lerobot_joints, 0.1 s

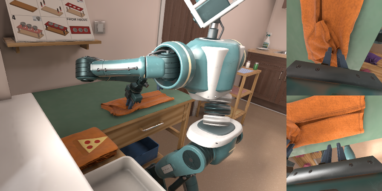R joints 77 25 -82 119 81 -97 94, 337 -43 113, 0 1 -100, -2 -100 -1, 17. L joints 82 51 -111 135 43 -76 -2, 364 171 34, 39 1 -92, -92 11 -39, 18. Torso joints 353. Base. Camera -413 746 516, 69 -60 -39, -63 -77 7
{"right_j1.pos": 77.1, "right_j2.pos": 25.2, "right_j3.pos": -82.4, "right_j4.pos": 119.4, "right_j5.pos": 80.8, "right_j6.pos": -97.0, "right_j7.pos": 93.9, "right_grip.pos": 16, "left_j1.pos": 81.6, "left_j2.pos": 50.7, "left_j3.pos": -110.5, "left_j4.pos": 135.1, "left_j5.pos": 42.8, "left_j6.pos": -76.4, "left_j7.pos": -2.0, "left_grip.pos": 16, "t1.pos": 352.5, "forward.pos": 0.0, "left.pos": 0.0, "turn_left.pos": 0.0}

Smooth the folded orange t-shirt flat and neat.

{"right_j1.pos": 77.1, "right_j2.pos": 25.2, "right_j3.pos": -82.4, "right_j4.pos": 119.4, "right_j5.pos": 80.8, "right_j6.pos": -97.0, "right_j7.pos": 93.9, "right_grip.pos": 16, "left_j1.pos": 81.7, "left_j2.pos": 50.9, "left_j3.pos": -110.5, "left_j4.pos": 135.7, "left_j5.pos": 42.9, "left_j6.pos": -76.6, "left_j7.pos": -1.9, "left_grip.pos": 16, "t1.pos": 352.5, "forward.pos": 0.1, "left.pos": 0.2, "turn_left.pos": 0.0}
